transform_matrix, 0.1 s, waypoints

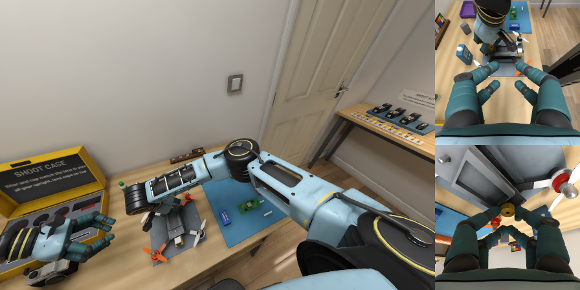R 464 16 882, 29 -27 -92, 68 73 0, 21, tips 19 -19 131, 19 19 131, -19 5 131, -19 -7 131. L 393 193 991, -1 -79 -62, -100 2 0, 26, tips 19 21 131, 19 -21 131, -19 -21 131, -19 21 131. Base. Camera 129 -33 1459, 67 -32 -67, -42 -91 0
right matrix: -0.668 0.684 0.294 0.464 0.626 0.730 -0.275 0.016 -0.402 0.000 -0.915 0.882; gripper: 0.021; thumb: 0.019 -0.019 0.131; index: 0.019 0.019 0.131; middle: -0.019 0.005 0.131; ring: -0.019 -0.007 0.131
left matrix: -0.016 -1.000 -0.015 0.393 -0.615 0.022 -0.788 0.193 0.788 -0.004 -0.615 0.991; gripper: 0.026; thumb: 0.019 0.021 0.131; index: 0.019 -0.021 0.131; middle: -0.019 -0.021 0.131; ring: -0.019 0.021 0.131
base: 0.000 0.000 0.000

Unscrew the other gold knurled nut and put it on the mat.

right matrix: -0.667 0.683 0.298 0.465 0.627 0.731 -0.271 0.015 -0.402 0.006 -0.915 0.881; gripper: 0.006; thumb: 0.019 -0.015 0.130; index: 0.019 0.010 0.128; middle: -0.019 -0.001 0.128; ring: -0.019 0.000 0.127
left matrix: -0.019 -1.000 -0.014 0.392 -0.617 0.023 -0.786 0.193 0.787 -0.007 -0.618 0.991; middle: -0.019 -0.022 0.132; ring: -0.019 0.020 0.131
base: 0.001 -0.001 0.000
